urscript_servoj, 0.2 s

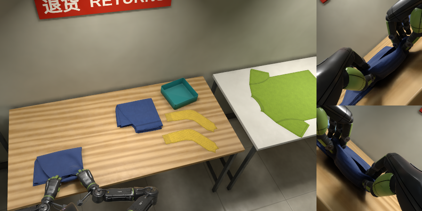R joints 45 45 -70 132 -11 -63 69, 474 -67 44, 60 19 -77, 71 31 63, 0, tips 19 44 123, 22 58 126, 4 53 124, -12 50 122, -27 51 109. L joints 70 45 -98 131 -13 -66 89, 472 51 46, 60 -21 -77, -70 32 -64, 0, tips 17 -46 122, 17 -60 127, 3 -55 125, -12 -50 121, -27 -52 109. Torso joints 299. Base. Camera -367 -156 1673, 59 -26 -77, -32 -94 8
servoj([0.7887, 0.7886, -1.2290, 2.3059, -0.1965, -1.0941, 1.1978]) # right
rq_move(255) # right
set_thumb([0.019, 0.044, 0.123]) # right
set_index([0.022, 0.058, 0.126]) # right
set_middle([0.004, 0.053, 0.124]) # right
set_ring([-0.012, 0.050, 0.122]) # right
set_little([-0.027, 0.051, 0.109]) # right
servoj([1.2236, 0.7829, -1.7049, 2.2950, -0.2309, -1.1581, 1.5480]) # left
rq_move(255) # left
set_thumb([0.017, -0.046, 0.122]) # left
set_index([0.017, -0.060, 0.127]) # left
set_middle([0.003, -0.055, 0.125]) # left
set_ring([-0.012, -0.050, 0.121]) # left
set_little([-0.027, -0.052, 0.109]) # left
set_torso([0.299])
set_base([0.000, 0.000, 0.0000])

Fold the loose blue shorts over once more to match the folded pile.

servoj([0.7974, 0.7837, -1.2246, 2.3102, -0.1652, -1.1161, 1.1922]) # right
set_thumb([0.016, 0.041, 0.123]) # right
set_index([0.021, 0.055, 0.124]) # right
set_middle([0.004, 0.057, 0.124]) # right
set_ring([-0.012, 0.057, 0.122]) # right
set_little([-0.027, 0.056, 0.109]) # right
servoj([1.2593, 0.7796, -1.7204, 2.2986, -0.1786, -1.1616, 1.5503]) # left
set_thumb([0.016, -0.047, 0.120]) # left
set_index([0.021, -0.051, 0.123]) # left
set_middle([0.004, -0.055, 0.124]) # left
set_ring([-0.012, -0.057, 0.121]) # left
set_little([-0.027, -0.057, 0.109]) # left
